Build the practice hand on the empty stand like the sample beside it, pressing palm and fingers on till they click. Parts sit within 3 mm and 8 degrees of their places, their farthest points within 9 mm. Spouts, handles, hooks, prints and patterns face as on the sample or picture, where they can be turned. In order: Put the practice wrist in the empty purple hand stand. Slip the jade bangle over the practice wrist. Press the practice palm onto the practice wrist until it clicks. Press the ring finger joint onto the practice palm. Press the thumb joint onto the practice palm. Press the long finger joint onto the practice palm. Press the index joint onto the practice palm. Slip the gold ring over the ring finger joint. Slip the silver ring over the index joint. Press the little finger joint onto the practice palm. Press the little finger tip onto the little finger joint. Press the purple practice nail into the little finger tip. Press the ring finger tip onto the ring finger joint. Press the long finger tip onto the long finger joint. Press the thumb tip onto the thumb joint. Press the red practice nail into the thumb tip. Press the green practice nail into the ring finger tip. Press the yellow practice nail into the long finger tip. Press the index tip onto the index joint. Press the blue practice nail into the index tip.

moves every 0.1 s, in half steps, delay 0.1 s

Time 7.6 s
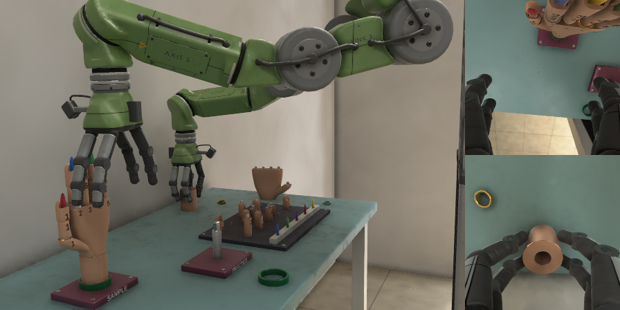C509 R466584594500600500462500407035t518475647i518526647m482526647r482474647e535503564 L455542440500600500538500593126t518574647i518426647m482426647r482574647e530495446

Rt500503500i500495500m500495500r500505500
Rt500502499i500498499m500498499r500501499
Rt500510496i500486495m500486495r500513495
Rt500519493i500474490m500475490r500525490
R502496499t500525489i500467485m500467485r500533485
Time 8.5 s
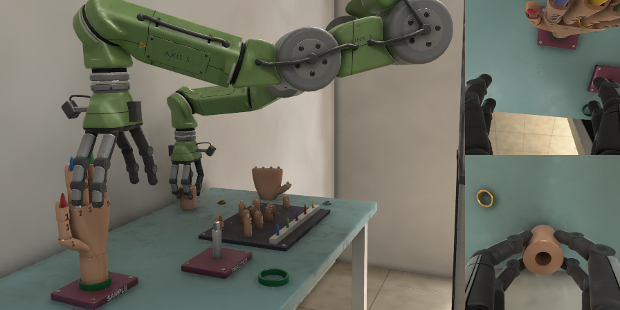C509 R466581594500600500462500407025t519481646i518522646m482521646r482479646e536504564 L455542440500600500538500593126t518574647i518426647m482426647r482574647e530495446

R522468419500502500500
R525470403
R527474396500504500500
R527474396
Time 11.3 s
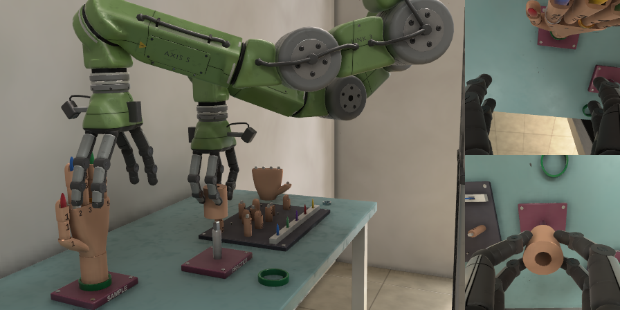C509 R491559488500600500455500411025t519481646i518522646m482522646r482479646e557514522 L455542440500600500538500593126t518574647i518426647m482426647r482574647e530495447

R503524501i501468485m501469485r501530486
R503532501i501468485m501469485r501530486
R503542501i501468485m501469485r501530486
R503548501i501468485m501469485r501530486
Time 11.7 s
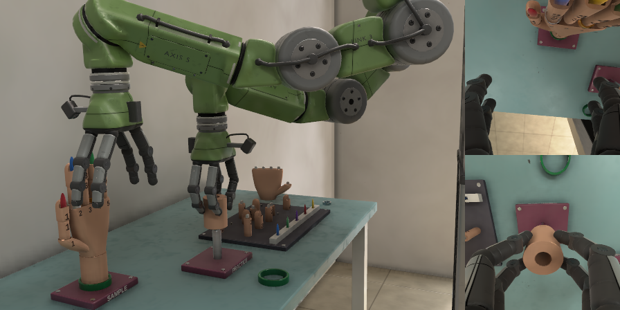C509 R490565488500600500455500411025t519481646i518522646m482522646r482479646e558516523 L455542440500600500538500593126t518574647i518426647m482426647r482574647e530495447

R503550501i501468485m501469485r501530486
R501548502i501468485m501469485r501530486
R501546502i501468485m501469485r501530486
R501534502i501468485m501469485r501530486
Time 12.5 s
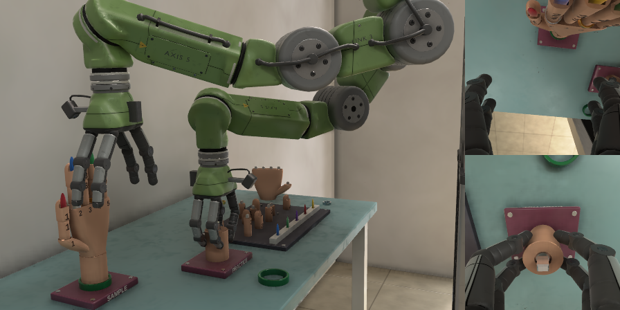C509 R490580488500600500455500411025t519480646i518522646m482521646r482479646e559520523 L455542440500600500538500593126t518574647i518426647m482426647r482574647e530495447

Ri501468485m501469486r502530486
R501498502i501468485m502469486r502530486
Ri502468485m502469486r502530486
Ri502468485m502469485r502530486
Ri502468485m502469485r502530486
R501500502t499519492i501472488m501473488r501526489
Rt500508497i501488496m501488496r501512496
Rt500499500i500500501m500500501r500500501
Rt500499500i500501500m500501500r500499500
R503500501t500499500i500501500m500502500r500499500
Rt500499499i500502499m500502499r500499499
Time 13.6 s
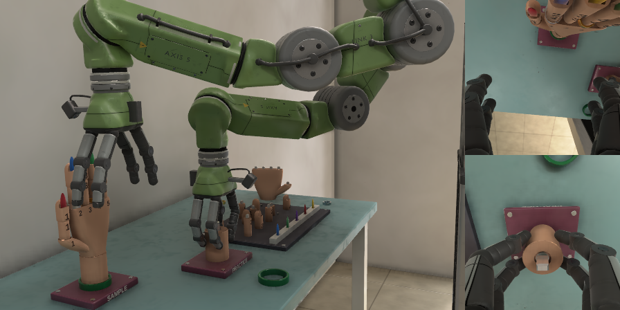C509 R490580488500600499455500411029t519478647i518524647m482523647r482477647e559520523 L455542440500600500538500593126t518574647i518426647m482426647r482574647e530495447

R503500501t499496500i500504500m500504500r500496500
Rt499488500i500511500m500511500r500489500
Rt499487500i500511500
Rt500492500i500506500m500507500r500493500
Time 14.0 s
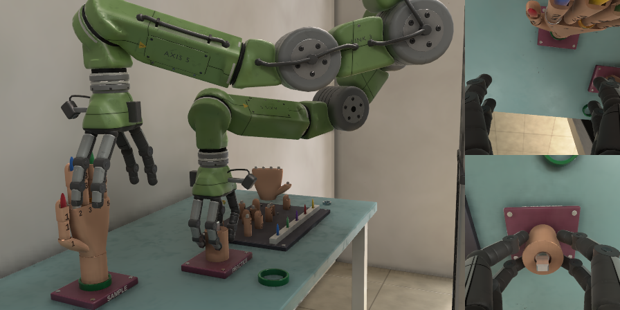C509 R490581488500600500455500411038t518473646i518528646m482527646r482473646e559520524 L454542440500600500538500593126t518574647i518426647m482426647r482574647e530495447

Rt500498500
hold
R503498501
R503490501
R503478501
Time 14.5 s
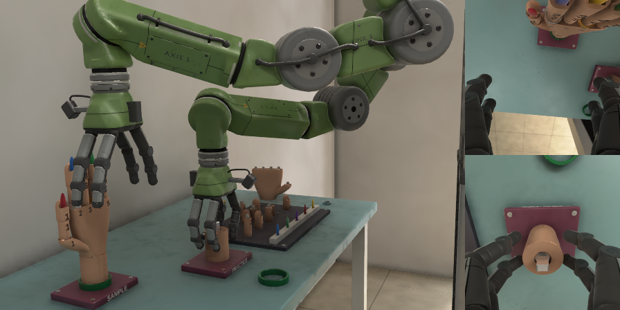C509 R490580488500600500455500411052t518466646i518534646m482534646r482466646e559520524 L455542440500600500538500593126t518574647i518426647m482426647r482574647e530495447

R508460499
R519444494t500498500i500502500m500502500r500498500
R545456477t500495500i500505500m500505500r500495500
R572480457
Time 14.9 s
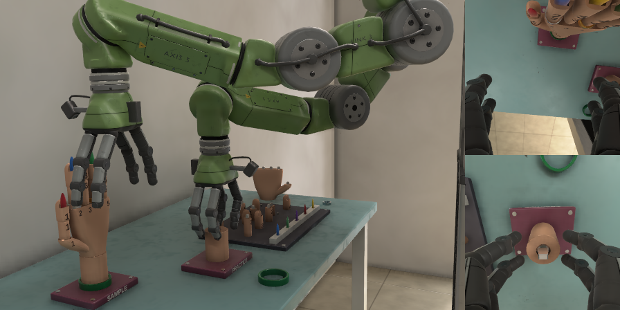C509 R492573488500600499455499411052t518466646i518534646m482534646r482466646e560519524 L454542440500600500538500593126t518574647i518426647m482426647r482574647e530495447

R585512445
R581536440
R570548439
R560548445
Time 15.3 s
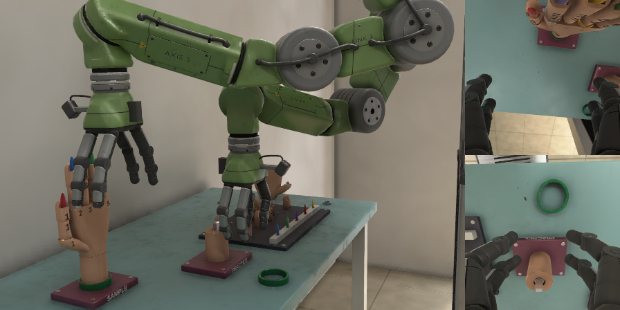C509 R507574477500600500455500411061t518461646i518539646m482538646r482462646e569522523 L455542440500600500538500593126t518574647i518426647m482426647r482574647e530495447

R544536460
R528522476
R515508487
hold
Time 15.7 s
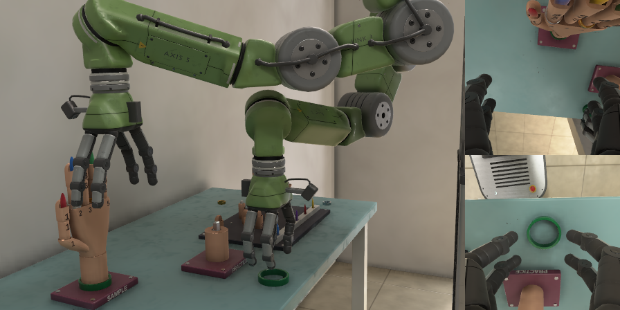C509 R516582468500600500455500411062t518461646i518539646m482539646r482462646e572524521 L455542440500600500538500593126t518574647i518426647m482426647r482574647e530495447

hold
R503500501
hold
R503506501
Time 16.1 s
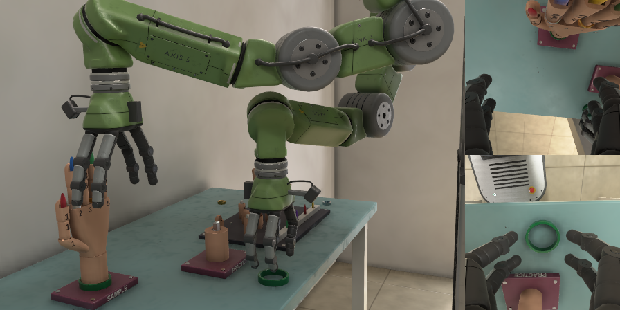C509 R517582467500600500455500411062t518461646i518539646m482539646r482462646e572524521 L455542440500600500538500593126t518574647i518426647m482426647r482574647e530495447

R503514501
R502524499
R502530499
R504528501
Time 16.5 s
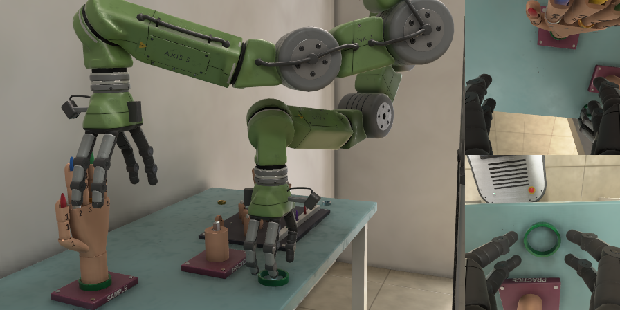C509 R517586467500600500455500411062t518461646i518539646m482539646r482462646e572524521 L455542440500600500538500593126t518574647i518426647m482426647r482574647e530495447

R503518501
R503510501
hold
hold
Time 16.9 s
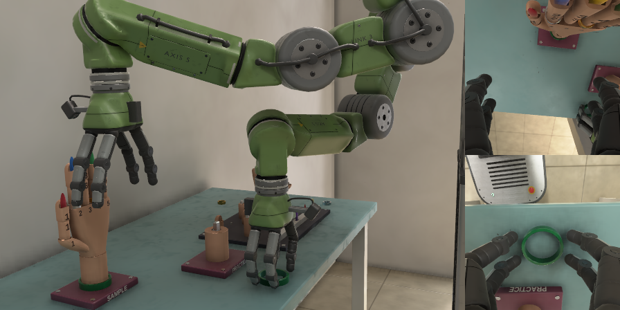C509 R517590467500600500455500411062t518461646i518539646m482539646r482462646e572525521 L455542440500600500538500593126t518574647i518426647m482426647r482574647e530495447

Rt500502500i500498500m500498500r500502500
Rt500505500i500495500m500495500r500505500
hold
Rt500505500i500495500m500495500r500505500
Rt500505500i500495500m500496500r500504500
Rt500505500i500495500m500496500r500504500
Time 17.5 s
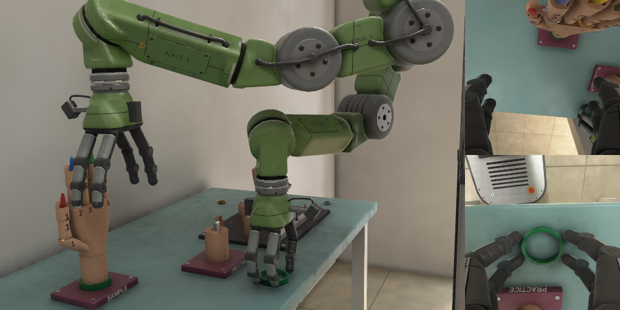C509 R517590467500600500455500411052t518466646i518534646m482534646r482466646e572525521 L455542440500600500538500593126t518574647i518426647m482426647r482574647e530495447

Rt500505500i500495500m500496500r500504500
Rt500505500i500495500m500496500r500504500
Rt500499500i500501500m500501500r500500501
Rt500504499i500493499m500494499r500506499
Rt500510497i500485496m500486496r500514496
Rt500515496i500478494m500479494r500521494
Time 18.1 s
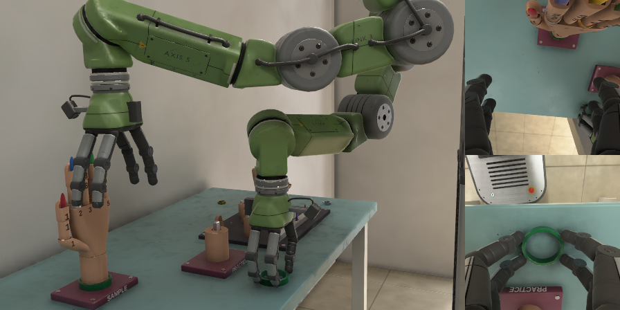C509 R517590467500600500455500411045t518470647i518531647m482531646r482469647e572525521 L455542440500600500538500593126t518574647i518426647m482426647r482574647e530495447

Rm500480495
R503490501r500519495
R501476502
R490458509501496502500m500482495
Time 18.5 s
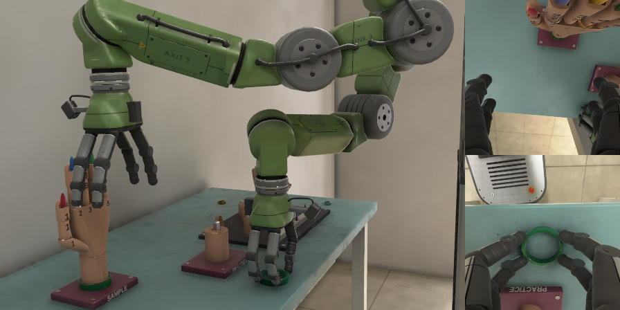C509 R517589467500600500455500411041t519472646i518529646m482529646r482471646e572525521 L455542440500600500538500593126t518574647i518426647m482426647r482574647e530495447

R477440520500490500500
R459428535500486500500
R444422546502482499500
R436424555502482499500
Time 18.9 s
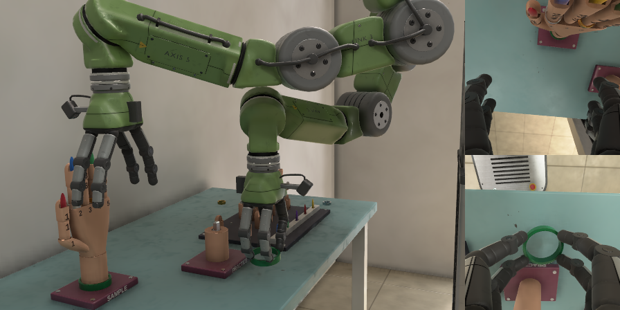C509 R512578471500600499460499408037t519474646i518527646m482527646r482473646e570523522 L455542440500600500538500593126t518574647i518426647m482426647r482574647e530495447

R431430559502482499500
R432452556502482499500
R437476552500484500500
R454496540500490500500
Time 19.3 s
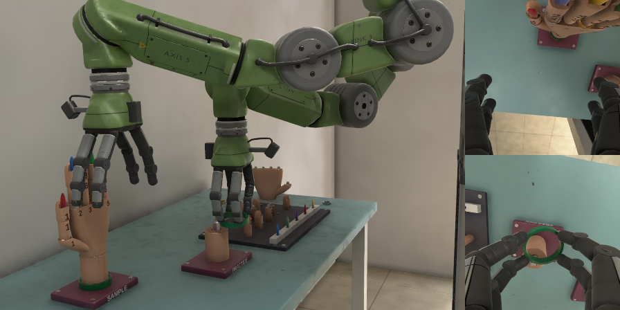C509 R498564482500600500473500404037t519474646i518527646m482527646r482473646e562518522 L455542440500600500538500593126t518574647i518426647m482426647r482574647e530495447

R470506525501494502500
R487508511
R497502503501498502500
hold
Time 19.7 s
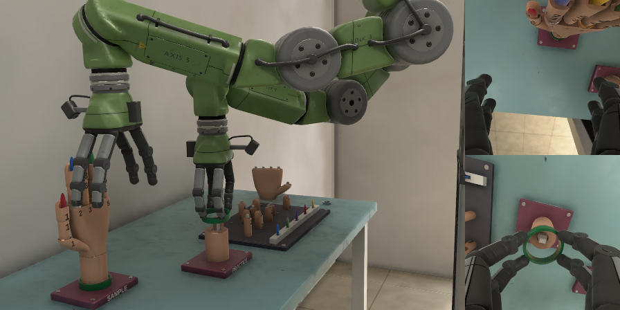C509 R490565488500600500478500402037t519474646i518527646m482527646r482473646e558517523 L454542440500600500538500593126t518574647i518426647m482426647r482574647e530495447

hold
hold
hold
R503502503492500501500
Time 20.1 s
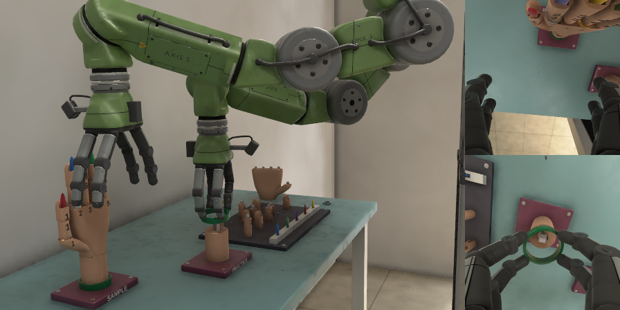C509 R490565488500600500479500402037t519474646i518527646m482527646r482473646e558517523 L455542440500600500538500593126t518574647i518426647m482426647r482574647e530495447

R504506507484500503500
R505514509480500504500
R504522507482500504500
R503526503
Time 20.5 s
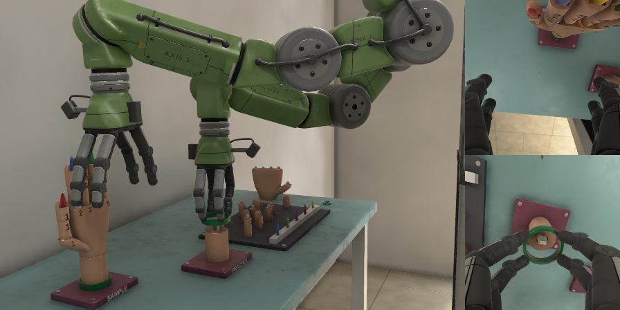C509 R490567489498599489479489403037t519474646i518527646m482527646r482473646e561519526 L455542440500600500538500593126t518574647i518426647m482426647r482574647e530495447

R503526501
R502526499
R502528499
R503536501
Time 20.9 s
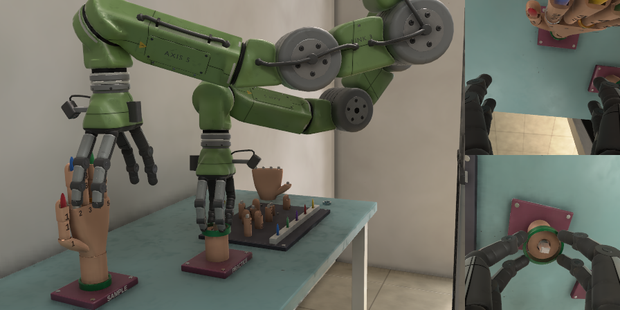C509 R490573489498599487479487403037t519474646i518527646m482527646r482473646e562521527 L455542440500600500538500593126t518574647i518426647m482426647r482574647e530495446

R503544503
R503546503
R503540501498500501500
R503530501
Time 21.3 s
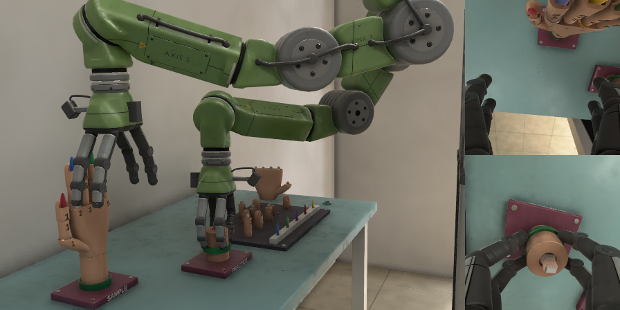C509 R490583489498599487479487403037t519474646i518527646m482527646r482473646e563523528 L455542440500600500538500593126t518574647i518426647m482426647r482574647e530495447

R503518501
R503508501
hold
hold
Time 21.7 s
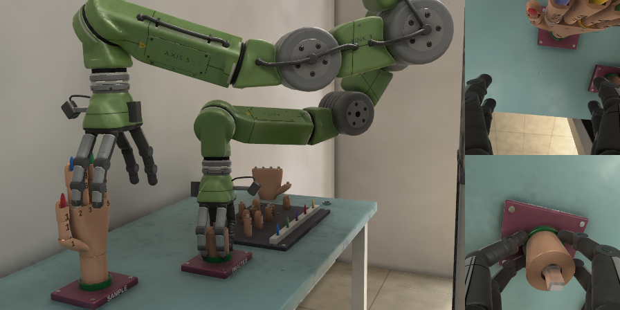C509 R490586489498599486479486403037t519474646i518527646m482527646r482473646e563523528 L455542440500600500538500593126t518574647i518426647m482426647r482574647e530495447

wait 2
Rt500505499i500491498m500491498r500508498
Rt500499500i500499500m500499500r500501500
Ri500501500m500501500r500499500
Rt500498500i500502500m500502500r500498500
Rt500498500i500503500m500503500r500498500
Rt500497500i500503500m500503500r500497500
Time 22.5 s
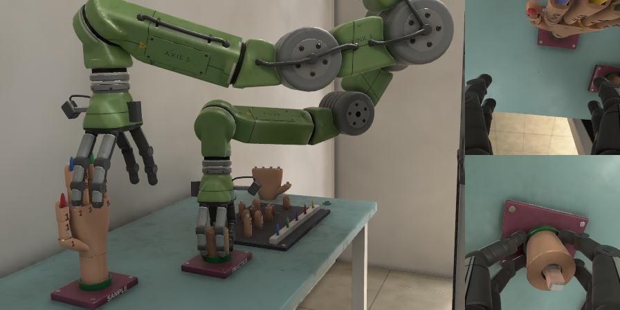C509 R490586489497599486479486403041t519472646i518529646m482529646r482472646e563523528 L455542440500600500538500593126t518574647i518426647m482426647r482574647e530495447

Rt500491500i500510500m500510500r500491500
Rt500491500i500512500m500512500r500491500
Rt500492501i500508501m500509501r500492501
Ri500503500m500503501
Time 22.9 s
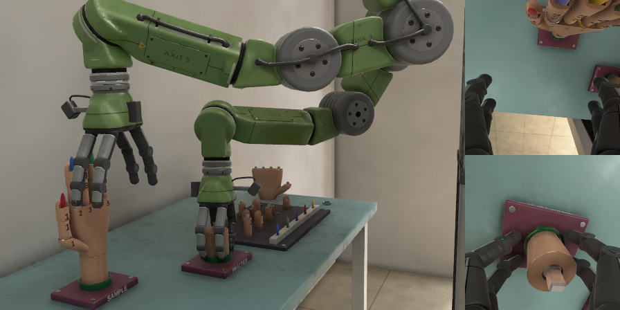C509 R490586489498599486479486403059t519464646i518538646m482538646r482464646e563523528 L455542440500600500538500593126t518574647i518426647m482426647r482574647e530495447

hold
Ri500499500
R503494501m500499500r500498500
R503482501
R502462499
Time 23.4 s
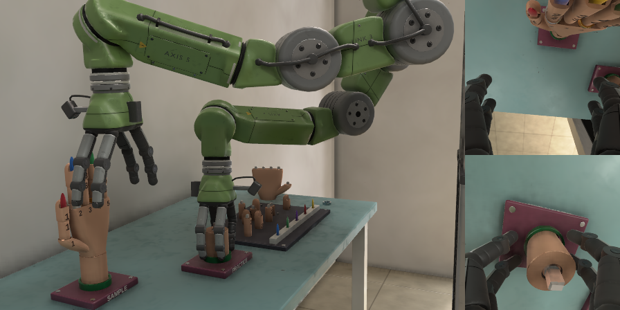C509 R490586489498599486479486403062t519461647i518539647m482539647r482462647e563523528 L455542440500600500538500593126t518574647i518426647m482426647r482574647e530495447

R502440499
R504428505t500505500i500494500m500494500r500506500
R506424517502500499500i500490500m500490500r500511500
R509434541t500505500i500495500m500495500r500506500
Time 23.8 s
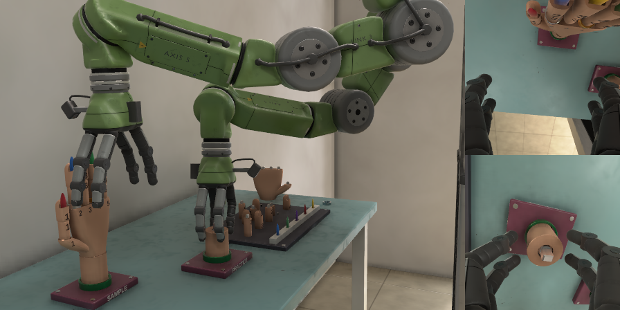C509 R491575489497599486479486403061t519462647i518539647m482538647r482461647e563522528 L455542440500600500538500593126t518574647i518426647m482426647r482574647e530495446

R516450575504500499500t500505500i500495500m500495500r500505500
R522466600t500505500i500497500m500497500r500503500
R527478609504502499500t500503499i500495499m500495499r500505499
R528488611t500507498i500488497m500487497r500512497
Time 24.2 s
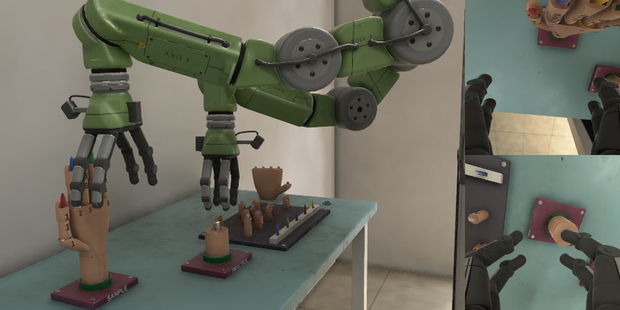C509 R493564503497599488479487403047t519468647i518531647m482531647r482469647e567521532 L455542440500600500538500593126t518574647i518426647m482426647r482574647e530495447

R528492611506500498500t500503499i500496499m500496499r500503499
R530494610t500500501i500502501m500502501r500498501
R531494612506500498500
R532494611506500498500i500504501
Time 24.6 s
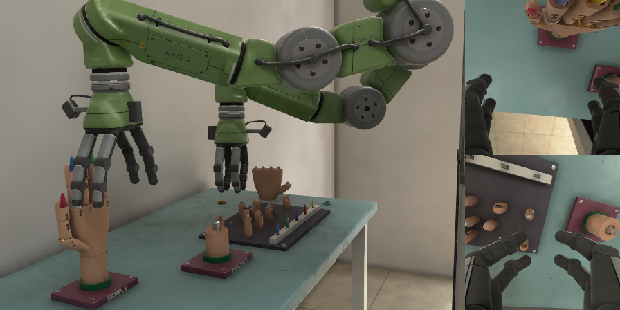C509 R499561525497599489478489403036t519473646i518525646m482525646r482475645e574521539 L455542440500600500538500593126t518574647i518426647m482426647r482574647e530495446

R532494610506500498500
R534494609
R534496611506500498500
R534498611
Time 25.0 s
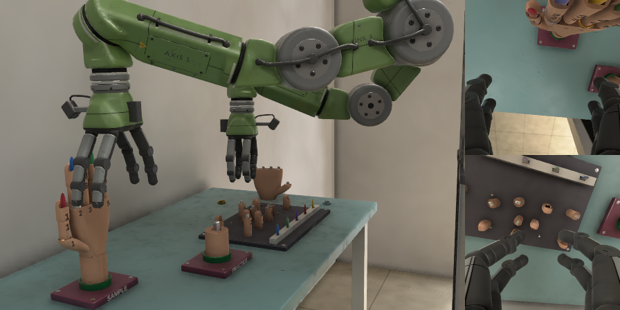C509 R505560548498600492478492403042t519471647i518529647m482529647r482471647e580520542 L455542440500600500538500593126t518574647i518426647m482426647r482574647e530495446

R532498610506500498500
R532498611506500498500
R532502611506500498500e495484518 Le500502500
R532502611
